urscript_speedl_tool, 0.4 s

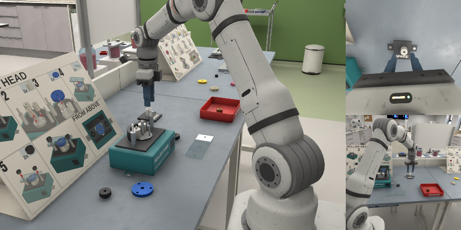R -87 419 1107, 1 100 0, 22 0 97, 38. Camera 484, 0 39 92, 100 1 0

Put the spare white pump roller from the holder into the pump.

speedl(in_tool([0.013, 0.007, 0.073, 0.00, 0.00, 0.00]), a=5)
rq_move(167)
